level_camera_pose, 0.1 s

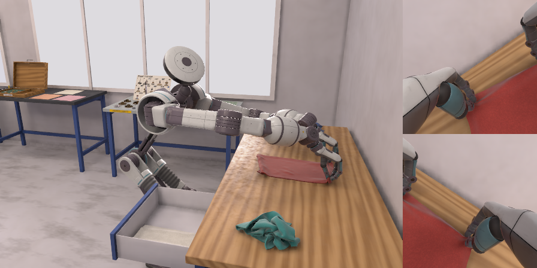R 665 743 1568, 7 100 -3, 95 -8 -29, 0, tips 20 46 153, 29 66 155, 5 65 154. L 735 744 1797, 9 100 -2, -95 9 29, 0, tips 22 -53 151, 34 -65 153, 6 -68 153. Base. Camera 1587, 0 31 95, 100 0 0
R666686642507600497595492471000t500500500i500500500m500500500 L684686699509600498405509529000t500500500i500500500m500500500 B500500500

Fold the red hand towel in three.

R670685641511599496595488472000t506537483i499476489m501489494 L687685698512599497405513528000t503473487i495517491m501509496
